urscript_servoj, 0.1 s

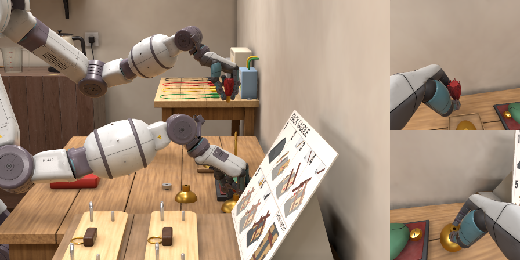R joints 39 25 -4 94 16 -64 51, 798 -368 53, 24 33 -91, 80 -59 -1, 5, tips 21 41 153, 24 76 155, 9 56 79. L joints 68 29 -34 95 39 -73 48, 857 113 254, 5 -40 -91, -100 -9 -1, 0, tips 22 -45 153, 24 -74 154, 9 -56 78. Torso joints 466. Base. Camera 492 -1942 590, 12 97 -22, 99 -12 0
servoj([0.6790, 0.4314, -0.0635, 1.6329, 0.2820, -1.1216, 0.8819]) # right
rq_move(245) # right
set_thumb([0.021, 0.041, 0.153]) # right
set_index([0.024, 0.076, 0.155]) # right
set_middle([0.009, 0.056, 0.079]) # right
servoj([1.1855, 0.5066, -0.5874, 1.6549, 0.6859, -1.2675, 0.8337]) # left
rq_move(255) # left
set_thumb([0.022, -0.045, 0.153]) # left
set_index([0.024, -0.074, 0.154]) # left
set_middle([0.009, -0.056, 0.078]) # left
set_torso([0.466])
set_base([0.000, 0.000, 0.0000])

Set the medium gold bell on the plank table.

servoj([0.6747, 0.4267, -0.0649, 1.6232, 0.2747, -1.1064, 0.8816]) # right
rq_move(255) # right
set_thumb([0.023, 0.048, 0.151]) # right
set_index([0.025, 0.068, 0.153]) # right
set_middle([0.009, 0.055, 0.079]) # right
set_thumb([0.025, -0.065, 0.145]) # left
set_index([0.027, -0.055, 0.147]) # left
set_base([0.000, 0.000, -0.0003])
